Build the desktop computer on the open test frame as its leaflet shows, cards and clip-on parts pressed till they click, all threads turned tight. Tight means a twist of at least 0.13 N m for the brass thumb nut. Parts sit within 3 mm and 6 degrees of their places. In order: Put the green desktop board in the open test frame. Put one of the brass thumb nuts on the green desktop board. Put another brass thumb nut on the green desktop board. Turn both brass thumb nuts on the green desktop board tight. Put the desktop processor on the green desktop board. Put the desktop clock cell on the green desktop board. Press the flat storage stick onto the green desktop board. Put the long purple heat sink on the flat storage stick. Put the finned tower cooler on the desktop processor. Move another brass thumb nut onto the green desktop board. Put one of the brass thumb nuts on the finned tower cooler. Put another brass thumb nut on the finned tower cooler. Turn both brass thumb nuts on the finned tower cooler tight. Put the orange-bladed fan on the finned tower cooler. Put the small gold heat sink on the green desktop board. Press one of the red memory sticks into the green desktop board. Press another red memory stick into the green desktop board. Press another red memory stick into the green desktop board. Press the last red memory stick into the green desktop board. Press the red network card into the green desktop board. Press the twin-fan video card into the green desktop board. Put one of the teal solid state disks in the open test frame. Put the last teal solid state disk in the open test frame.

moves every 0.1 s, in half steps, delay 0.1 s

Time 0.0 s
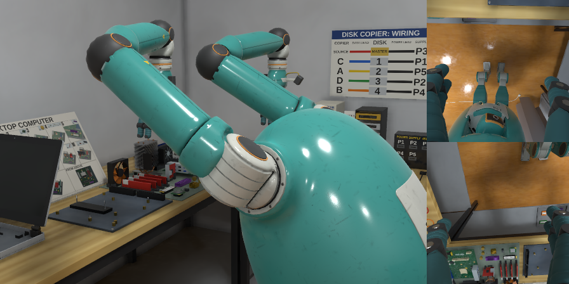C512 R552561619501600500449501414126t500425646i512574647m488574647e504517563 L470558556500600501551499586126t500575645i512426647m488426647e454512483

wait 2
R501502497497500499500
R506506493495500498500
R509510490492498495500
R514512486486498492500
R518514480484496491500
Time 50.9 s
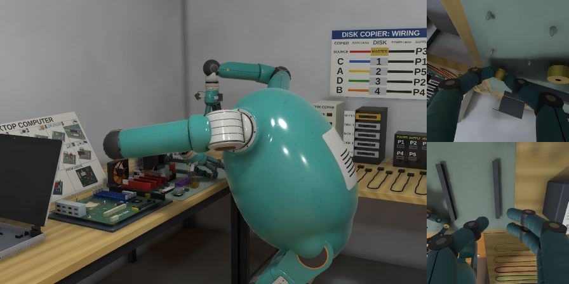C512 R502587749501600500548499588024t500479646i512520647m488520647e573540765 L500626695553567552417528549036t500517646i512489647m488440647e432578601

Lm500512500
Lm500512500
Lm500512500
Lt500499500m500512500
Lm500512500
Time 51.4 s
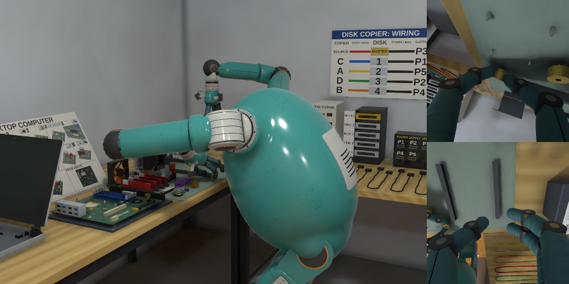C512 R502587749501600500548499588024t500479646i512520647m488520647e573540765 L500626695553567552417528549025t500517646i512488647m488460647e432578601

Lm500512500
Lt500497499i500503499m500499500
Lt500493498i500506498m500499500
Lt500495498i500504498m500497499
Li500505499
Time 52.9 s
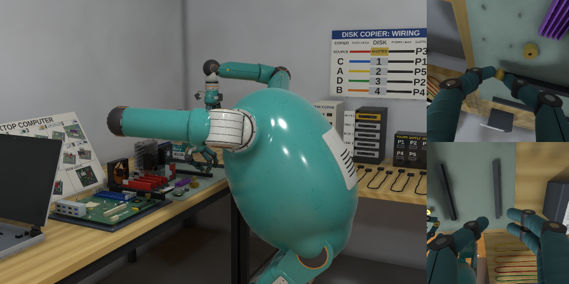C512 R502587749501600500548499588024t500479646i512520647m488520647e573540765 L493620696533588535410519539022t500516646i512489647m488465647e434561610

L468496516457490544500
L473498514462492540500i500503499
L478498510471494532500
L489500506486496518500
L496500501
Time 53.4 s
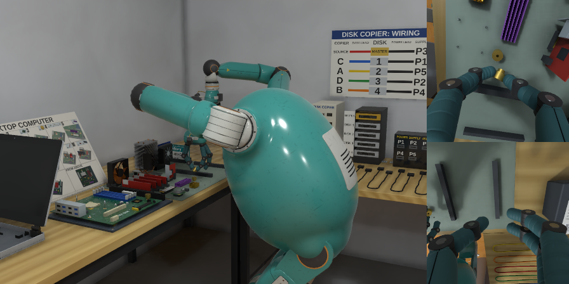C512 R502587749501600500548499588024t500479646i512520647m488520647e573540765 L485619699498600504404497529022t500516646i512489647m488465647e450545633

hold
hold
L495514481t500499500i500502499
L488530464i500501500
L488540468t500501500i500499500m500499500
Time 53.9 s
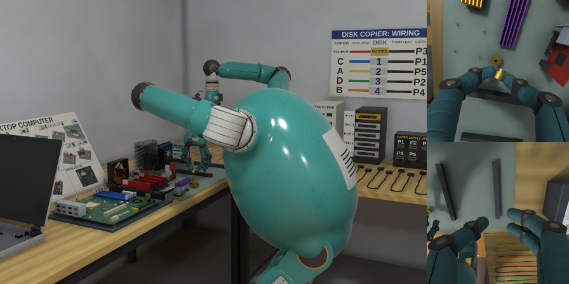C512 R502587749500600500548500588024t500479646i512520647m488520647e573540765 L484621696498600504404497529022t500516646i512489647m488465647e449545632

L494540485t500502500i500497500m500497500e490512491
L500528494t500502500m500498500
Lm500501500
L495522498500500500500t500500499i500495504m500504500
Li500493505m500506500
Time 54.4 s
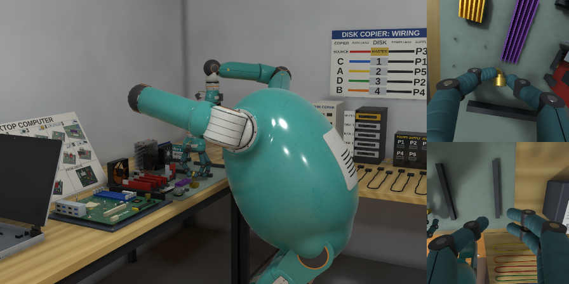C512 R502587749500600500548499588024t500479646i512520647m488520647e573540765 L484625693499600505404497529025t500520646i512491643m488465647e446547630

Li500492505m500507500
L494520500i500491506m500507500
Li500490507m500507500
Li500489507m500507500
Li500488507m500506500
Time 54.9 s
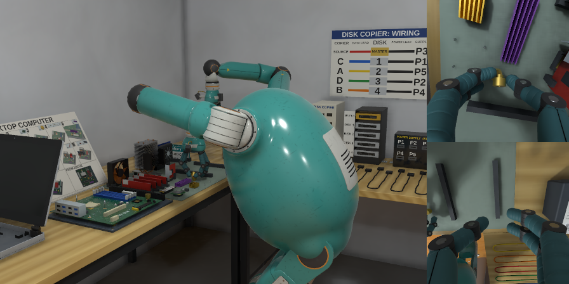C512 R502587748500600500548499588024t500479646i512520647m488520647e573540765 L483625693499600505404497529021t500520646i512490644m488474647e446547630

Li500487507
Li500487507
Li500492504
Li500498501
Li500499500
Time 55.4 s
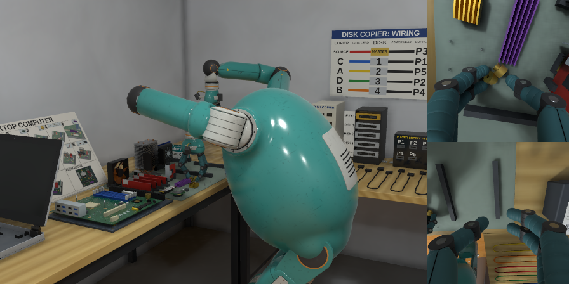C512 R502587749501600500548499588024t500479646i512520647m488520647e573540765 L483627693498600504404497529023t500520645i512480650m488478647e446548630

Li500500499
Li500501500
Li500502500
Li500503499
Li500504499
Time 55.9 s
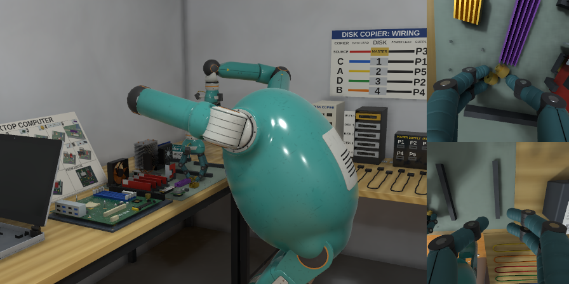C512 R502587749500600500548499588024t500479646i512520647m488520647e573540765 L483627693498600504404497529023t500520645i512481649m488478647e446548630

Li500504499
Li500505499
hold
Li500506498
Li500506498
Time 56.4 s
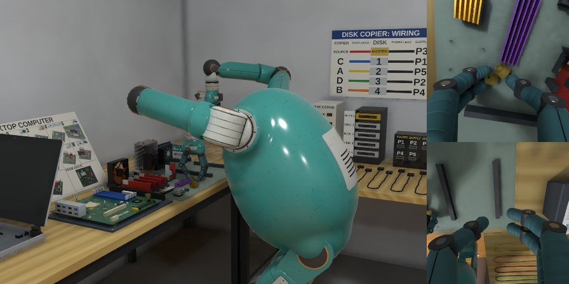C512 R502587749500600500548499588024t500479646i512520647m488520647e573540765 L483628693498600504404497529022t500520645i512482648m488478647e446548630

Li500506498
hold
Li500501500
Li500498501
hold
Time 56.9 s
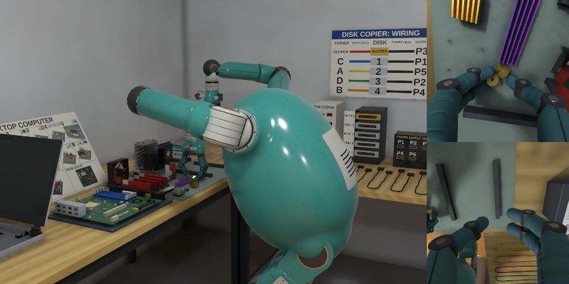C512 R502587749500600500548499588024t500479646i512520647m488520647e573540765 L483628693498600504404497529019t500520645i512488647m488478647e446548630

hold
Li500498500
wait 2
Lt500503500i500493500
Li500493500
hold
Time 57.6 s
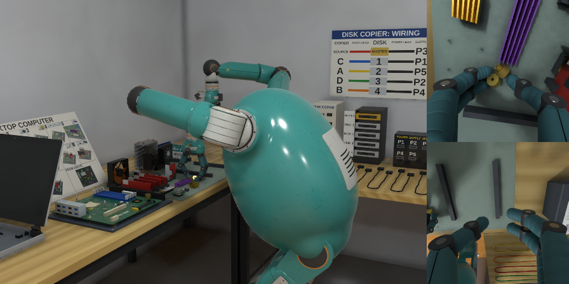C512 R502587749501600500548499588024t500479646i512520647m488520647e573540765 L483628693498600504404497529025t500522646i512481647m488478647e446548630

L500496500
L504486500
L507476502
L504470500
L500474500
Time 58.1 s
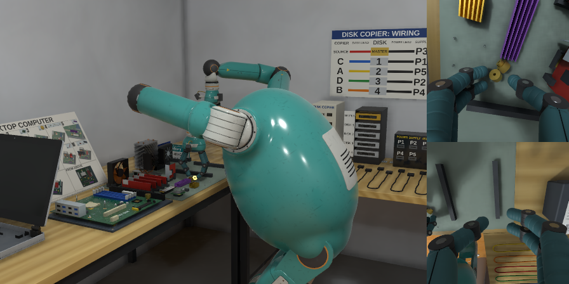C512 R502587749501600500548499588024t500479646i512520647m488520647e573540765 L484624693498600504404497529027t500523646i512478647m488479647e447546630

L500484500
hold
hold
L499504503497520499500
L498506507496538500500
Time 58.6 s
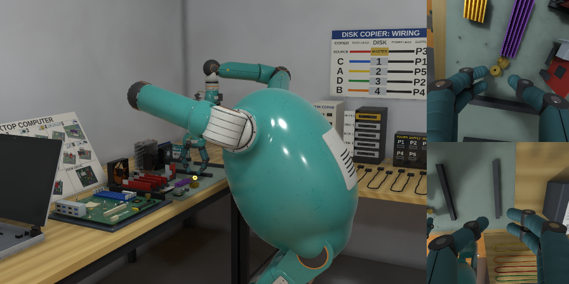C512 R502587749501600500548499588024t500479646i512520647m488520647e573540765 L484621693498600504405497531027t500523646i512478647m488479647e447544629

L498506511496546500500
L498504511495548498500
L497504510495546498500
L499506509496542500500
L499508509497528499500
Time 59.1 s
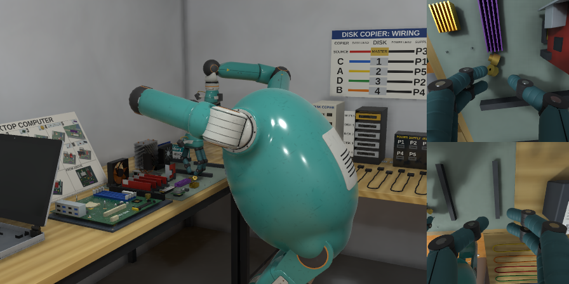C512 R502587749501600500548499588024t500479646i512520647m488520647e573540765 L483623696501600500426500567027t500523646i512478647m488479647e447548632

L499508509
L499506509
L497502510
L497500510
L499500509
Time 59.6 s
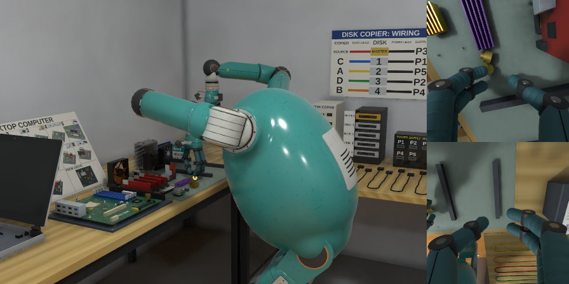C512 R502587749501600500548499588024t500479646i512520647m488520647e573540765 L483624698501600499432501573027t500523646i512478647m488479647e449550634

L500500511
L498498511
L497498510
L499496509
L500492506
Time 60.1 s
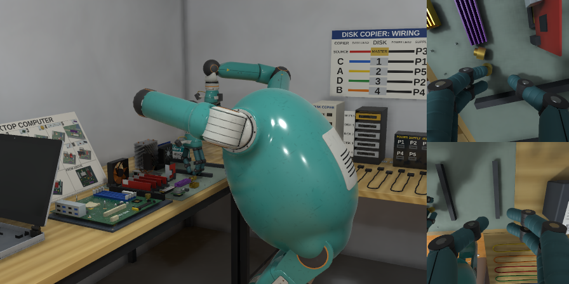C512 R502587749501600500548499588024t500479646i512520647m488520647e573540765 L482624701501600499432501573027t500523646i512478647m488479647e450551635

L500486504
L499480503
L497476503
L499482503
hold
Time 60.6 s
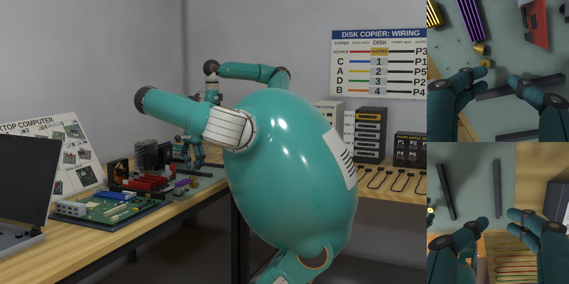C512 R502587749501600500548499588024t500479646i512520647m488520647e573540765 L482619702501600499432501573027t500523646i512478647m488479647e451548636

hold
hold
L500502500501482502500
L500502500501460502500
L500500500501446504500
L499500498501438504500
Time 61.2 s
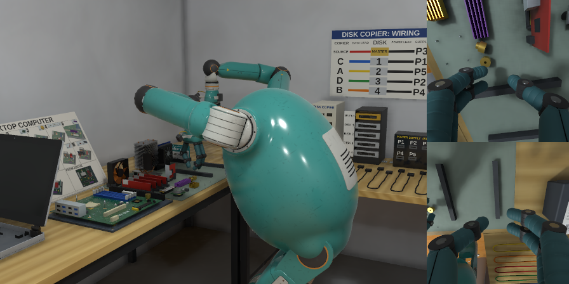C512 R502587749501600500548499588024t500479646i512520647m488520647e573540765 L482619702500600500419500559027t500523646i512478647m488479647e451547636

L499502498503436503500
L497502499503436503500
L498502501503436501500
L500502500503436501500e504484500
L500502500503446501500
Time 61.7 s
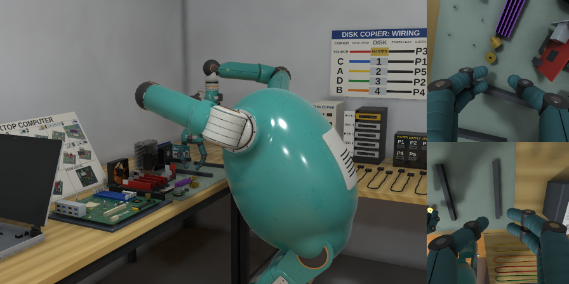C512 R502587749501600500548499588024t500479646i512520647m488520647e573540765 L481619702497600501400497509027t500523646i512478647m488479647e452545636

L500500500503458501500
L499502498503476501500
hold
hold
hold
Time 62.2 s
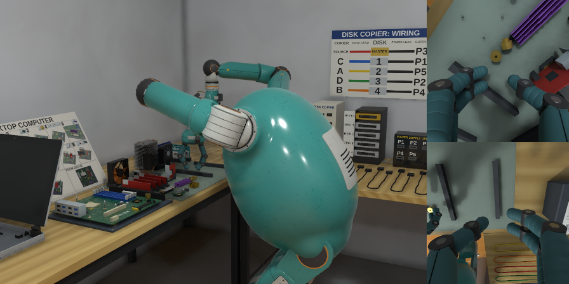C512 R502587749501600500548499588024t500479646i512520647m488520647e573540765 L481620702496600502403496477027t500523646i512478647m488479647e453542636

L506512481
L507526463
L507538467
L503540484
L502526495500500500500
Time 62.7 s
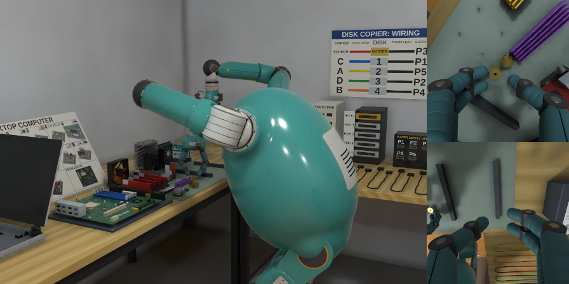C512 R502587749501600500548499588024t500479646i512520647m488520647e573540765 L483626696496600502403496477027t500523646i512478647m488479647e450543633

hold
L500500500
hold
Lt500496500i500505500m500504500
Lt500495500i500506500m500505500
Lt500495500i500506500m500505500
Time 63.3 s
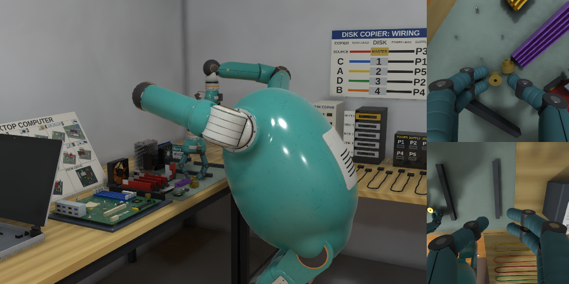C512 R502587749501600500548499588024t500479646i512520647m488520647e573540765 L483628696496600502403496477021t500520646i512482647m488481647e450545633

Lt500495500i500506500m500505500
Lt500495500i500506500m500505500
Lt500495500i500506500m500505500
Lt500497500i500504499m500506500
Lt500500499i500501499m500506500
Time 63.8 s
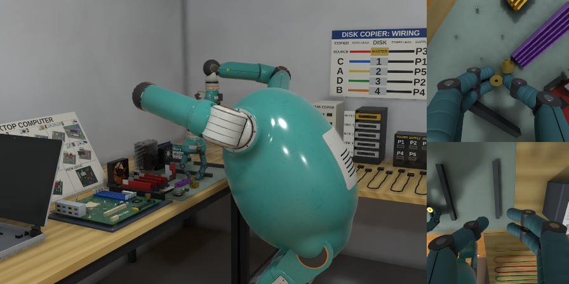C512 R502587749501600500548499588024t500479646i512520647m488520647e573540765 L483628696496600502403496477010t500514646i512487648m488487647e450545633

Lt500495498i500505498m500502499
Lt500490496i500509497m500505497
R498500494500498500500 L500498500t500488496i500509497m500505497
R489500470501488504500 L500488500t500490496m500506497
R478502442503476507500 L500470500
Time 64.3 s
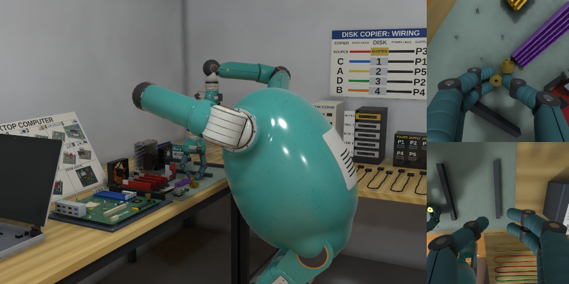C512 R501587748500600500547500588024t500479646i512520647m488520647e573540765 L483627696496600502403496477007t500513645i512488647m488489647e450545633

R468506420504466511500 L499446496i500510496
R462508405505460513500 L491430486500498500500t500490496
R461512402505458513500 L470444454500492500500m500507497
R461516402505458513500 L449468421500486500500
R461518402507460512500e402516501 L436488404500482500500
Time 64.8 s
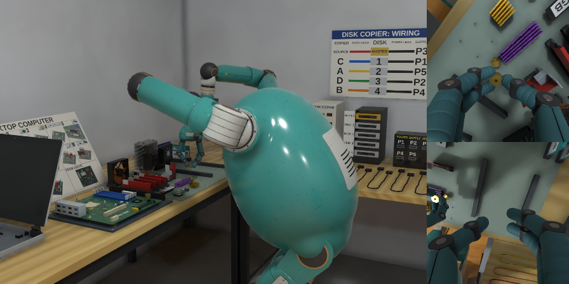C512 R492589725489599503514498599024t500479646i512520647m488520647e559543768 L479614689496600503404496473007t500513645i512488647m488489646e447537627

R461516402509460512500 L435498401499482498500t500488495i500511495m500508497e458482400
R461516403511460511500 L437502400497482499500t500487494i500512495
R462518405511460511500 L437500402498482501500
R461520403511460511500 L435500401498482501500
R461518402513460512500e380508443 L435502401500482500500t500488495
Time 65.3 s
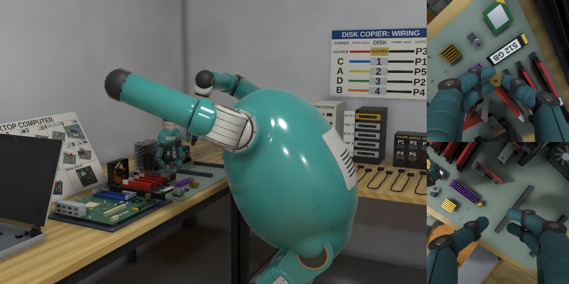C512 R480595696476597506474487596024t500479646i512520647m488520647e521549761 L460613660496600502410497456006t500512645i512488647m488489646e435533593

R463518401513460512500 L435502402500484500500
R463518403515460511500 L437500402498484501500
R461518403514462510500 L437500400498482501500e513502386
R461518403517462511500 L437500400498482501500e522502387
R463520401517462511500 L437500400498482501500e528508393
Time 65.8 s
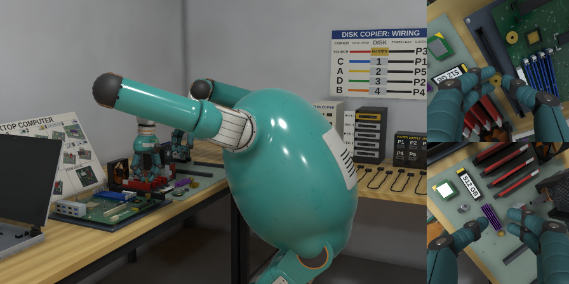C512 R470599672465593508446473580024t500479646i512520647m488520647e497550744 L444613636496600501418497443007t500512645i512488647m488489646e435534567

R463520403519462510500 L437502402498482501500e533512400
R461520403519462510500 L437500402498482501500e539510406
R461520403519462510500 L437500402500482500500
R463524403521464509500 L437502400500482500500
R463524403523464510500 L437506400498482501500
